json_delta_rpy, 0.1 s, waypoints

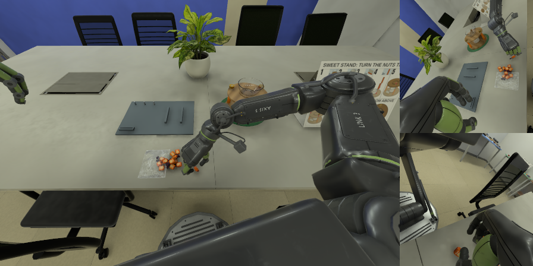R 304 -66 49, -1 -1 -100, -34 94 0, 15, tips 17 26 106, 17 69 108, 7 44 74, -10 40 66, -21 39 59. L 425 313 339, 0 0 -100, -48 88 0, 29, tips 15 -25 125, 24 -68 125, 7 -69 125, -10 -40 66, -21 -39 59. Base. Head -16 50. Camera 95 -19 511, 61 -17 -77, -27 -96 0

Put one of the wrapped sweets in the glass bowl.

{"right": {"position": {"x": 0.1, "y": 1.0, "z": -11.9}, "rotation": {"roll": 0.1, "pitch": -0.2, "yaw": 0.5}, "grip": 0.17, "thumb": {"thumb_x": 0.0, "thumb_y": -0.1, "thumb_z": 0.0}, "index": {"index_x": -0.2, "index_y": -0.4, "index_z": -0.8}, "middle": {"middle_x": 0.0, "middle_y": 0.0, "middle_z": -0.1}, "ring": {"ring_x": 0.0, "ring_y": 0.0, "ring_z": 0.1}, "little": {"little_x": 0.7, "little_y": -0.1, "little_z": 0.2}}, "left": {"position": {"x": 0.2, "y": -0.3, "z": 0.0}, "rotation": {"roll": 0.2, "pitch": -0.2, "yaw": 0.4}, "thumb": {"thumb_x": 0.8, "thumb_y": 0.3, "thumb_z": -0.8}, "ring": {"ring_x": -0.1, "ring_y": 1.0, "ring_z": -1.1}, "little": {"little_x": 0.5, "little_y": -0.3, "little_z": -0.8}}, "base": {"forward": 0.3, "left": -0.4, "turn_left": 0.0}, "head": {"pan": 0.5, "tilt": 0.0}}
